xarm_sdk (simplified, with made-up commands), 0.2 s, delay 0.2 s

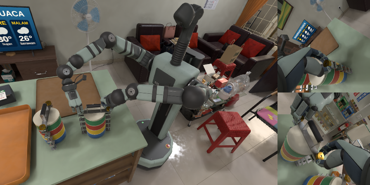R 604 -160 212, -1 0 -100, 22 98 -1, 19, tips 12 23 104, 20 55 105, 5 55 105, -8 34 53. L 477 -82 212, 0 0 -100, 5 100 0, 19, tips 14 -24 104, 20 -55 105, 5 -55 105, -8 -34 52. Base. Camera 775 330 810, -59 -45 -67, -71 69 15
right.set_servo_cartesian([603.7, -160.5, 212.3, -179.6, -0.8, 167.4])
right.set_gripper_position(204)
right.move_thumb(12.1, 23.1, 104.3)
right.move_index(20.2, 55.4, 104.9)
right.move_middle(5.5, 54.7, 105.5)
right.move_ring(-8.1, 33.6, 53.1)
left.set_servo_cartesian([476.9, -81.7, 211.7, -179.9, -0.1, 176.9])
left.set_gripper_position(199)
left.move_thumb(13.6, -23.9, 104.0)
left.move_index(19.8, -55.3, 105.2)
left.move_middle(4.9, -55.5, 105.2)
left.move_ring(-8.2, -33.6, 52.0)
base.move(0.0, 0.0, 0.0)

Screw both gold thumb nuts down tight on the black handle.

right.set_servo_cartesian([601.6, -160.8, 212.4, -179.6, -0.2, 128.2])
right.set_gripper_position(43)
right.move_thumb(13.8, 31.6, 102.2)
right.move_index(19.8, 51.7, 103.9)
right.move_middle(5.2, 50.2, 103.6)
right.move_ring(-8.1, 33.6, 51.1)
left.set_servo_cartesian([478.3, -81.5, 212.2, -179.6, -0.1, 136.3])
left.set_gripper_position(44)
left.move_thumb(11.5, -29.8, 103.2)
left.move_index(18.9, -50.0, 104.5)
left.move_middle(4.9, -51.2, 104.2)
left.move_ring(-8.2, -33.6, 48.8)
